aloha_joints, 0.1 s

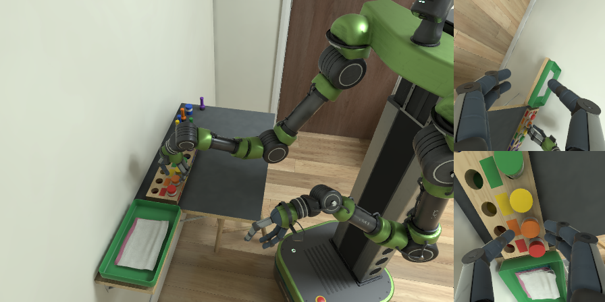R joints 4 28 89 -22 -84 -149, 668 -307 77, 0 0 -100, -76 64 0, 47, tips 0 -33 145, 12 32 146, -12 32 146. L joints -28 -17 139 -41 -46 -146, 499 110 162, 71 0 -71, 71 0 71, 60, tips 0 39 145, 12 -38 146, -12 -38 147. Torso joints 506. Base. Camera 764 595 1045, -24 -68 -69, -95 33 0
[-0.490, -0.292, 2.431, -0.717, -0.803, -2.554, 0.47, 0.000, 0.039, 0.145, 0.012, -0.038, 0.146, -0.012, -0.038, 0.147, 0.076, 0.496, 1.557, -0.389, -1.459, -2.592, 0.37, 0.000, -0.033, 0.145, 0.012, 0.032, 0.146, -0.012, 0.032, 0.146, 0.506, 0.000, 0.000, 0.000]

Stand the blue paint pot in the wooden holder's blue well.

[-0.490, -0.292, 2.431, -0.717, -0.803, -2.554, 0.48, 0.000, 0.039, 0.145, 0.012, -0.038, 0.146, -0.012, -0.038, 0.147, 0.076, 0.499, 1.559, -0.389, -1.465, -2.595, 0.37, 0.000, -0.033, 0.145, 0.012, 0.032, 0.146, -0.012, 0.032, 0.146, 0.506, 0.000, 0.000, 0.000]
